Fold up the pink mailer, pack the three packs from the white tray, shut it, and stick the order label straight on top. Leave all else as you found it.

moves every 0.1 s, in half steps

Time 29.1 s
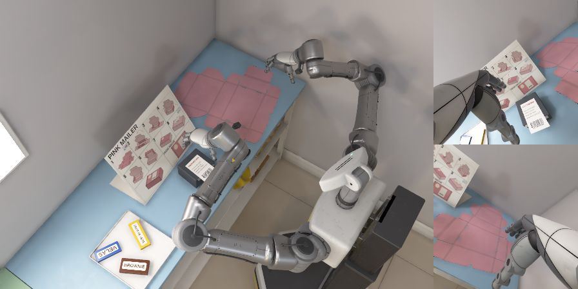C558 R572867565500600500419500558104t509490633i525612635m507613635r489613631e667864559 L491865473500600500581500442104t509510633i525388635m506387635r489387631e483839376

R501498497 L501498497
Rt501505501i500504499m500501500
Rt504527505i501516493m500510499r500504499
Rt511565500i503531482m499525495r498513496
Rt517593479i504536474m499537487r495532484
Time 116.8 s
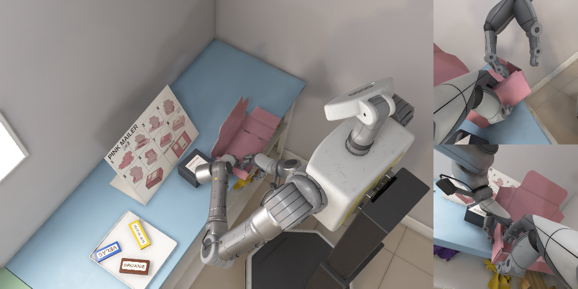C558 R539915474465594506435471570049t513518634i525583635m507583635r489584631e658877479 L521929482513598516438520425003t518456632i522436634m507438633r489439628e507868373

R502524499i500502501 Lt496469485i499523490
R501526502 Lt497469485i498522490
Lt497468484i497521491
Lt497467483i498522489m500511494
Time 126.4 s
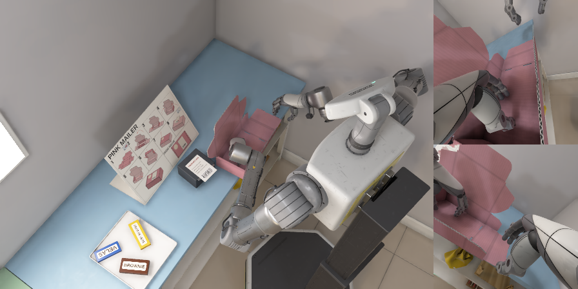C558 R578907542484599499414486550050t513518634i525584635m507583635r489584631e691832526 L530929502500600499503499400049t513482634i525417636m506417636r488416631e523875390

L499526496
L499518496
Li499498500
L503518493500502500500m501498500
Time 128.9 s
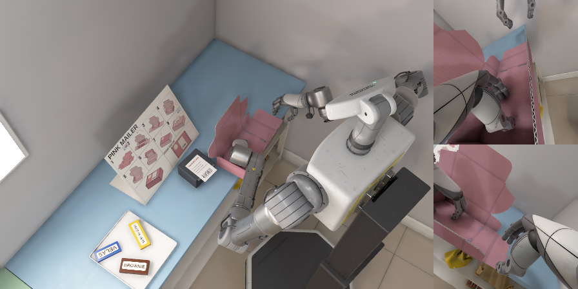C558 R578907541484599499414486550050t513518634i525584635m507583635r489584631e691833524 L533930501500600500495500400048t513481634i525417635m506417635r488416631e521874389

Re509566437
Re503568431 Lm501499501
Re497570426 Lt499507500
Re489574421
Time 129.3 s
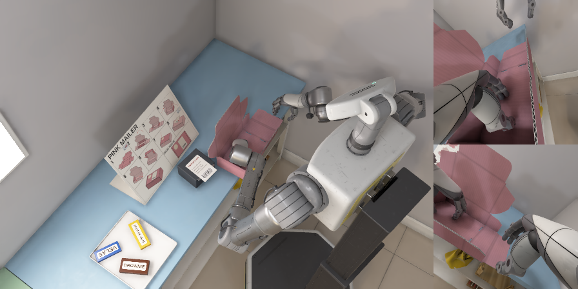C558 R578907541483599499414486549050t513518634i525584635m507583635r489584631e693847510 L533930501500600500495500400048t513481634i525417635m507417635r488416631e521874389

Re479576416
Re468576411 Lt499507501
Re460570414 Li499500500m500498500
Re470544443 Lt499508501
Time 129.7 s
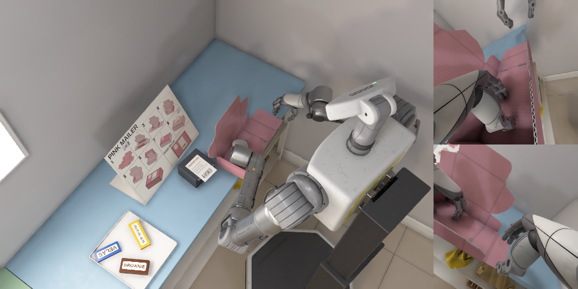C558 R578907541483599499414486550050t513518634i525584635m507583635r489584631e688862493 L533930501500600500495500400048t513481634i524417635m507416635r488416631e521874389

hold
hold
Lm500499501
Li501500500
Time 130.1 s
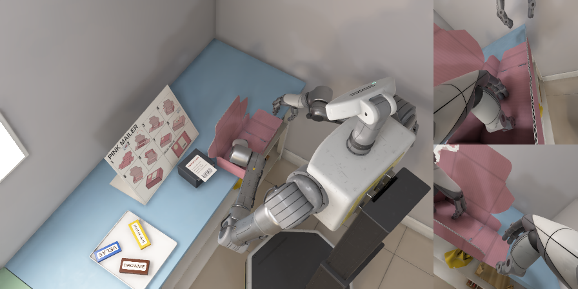C558 R578907542484599499414486550050t513518634i525584635m507583635r489584631e686864490 L533930501500600500495500400048t513481634i524417635m507416635r488416631e521874389

Re504494509 Lt499509500i500499500
Re515478531
Re522464548
Re523458554 Li501499501
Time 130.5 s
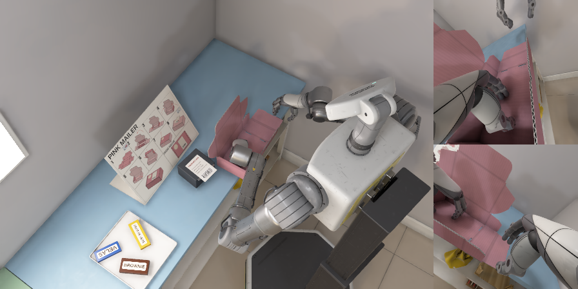C558 R578907542484599500414486550050t513518634i525584635m507583635r489584631e689860495 L533930501500600500495500400049t513482634i524417635m507416635r488416631e521874389

R488504508496500501500e505464559 L499518491
R460520531487500502500e467480567 Lt498509501
R436534551481500503500e433494570
R424536559481500503500e418498568
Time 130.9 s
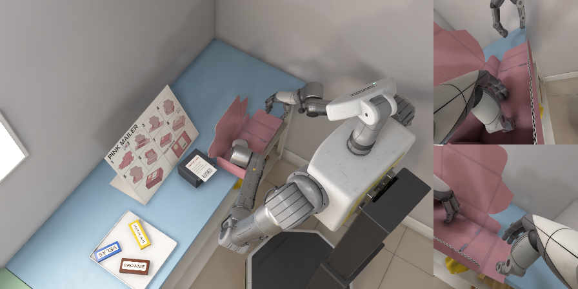C558 R569912548483598490414490551050t513518634i525584635m507583635r489584631e683855508 L533930501500600501496501400050t513483634i525417636m507416635r488416631e521874389

R423536555482502502500e414500558 Lt499507501
R425534546489502502500 Li501498500
R426532534494500502500 Lm499499501
R433530518498500501500 Lt499506500
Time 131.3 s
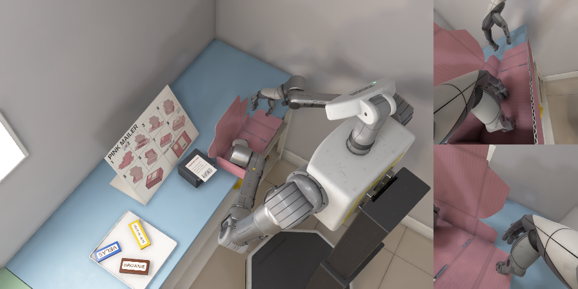C558 R554919557482597482415494552050t513518634i525584635m507583635r489584631e666856518 L533930501500600500496500400050t513483635i525417636m507416635r488416631e521874389

R442522499 Li500498499
R459512474 Lm499499500
R481502460 Lt499505500i500498500
R505498461504500499500
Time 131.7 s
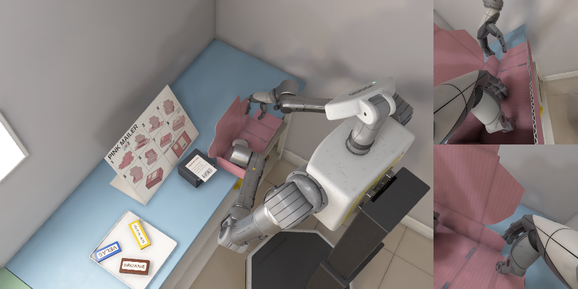C558 R547922553482597483415493552050t513518634i525584635m507583635r489584631e658860516 L533930501500600500495500400051t513483634i525415635m506416635r488416631e521874389

R523498466 Lt500496500i500503500m500502500
R531500470503500498500 Lt501490499i499506500m500503500
R530500466i500499500 Lt501485498i499509499m500505499
R525500450503500498500 Lt501486498
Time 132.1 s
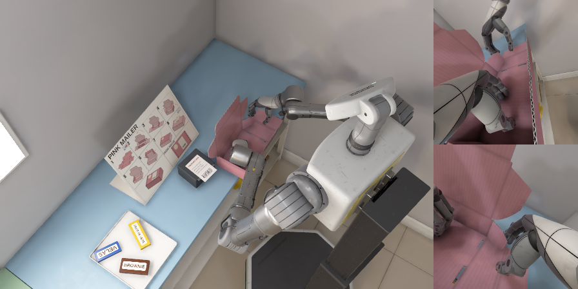C558 R553921546483597485415493552050t513518634i525586635m507583635r489584631e664862511 L533930500500600500495500400047t513481634i525416635m506419634r488416631e521874389

R516500437505500497500i499497500 Lt501488499i499508500m500502500
R503500431505500497500 Lt500492499i500503500m500499500
R486502435506502501500i500497500 Lt500495500i500501501m500498501
R472506439510508515500 Lt500498500
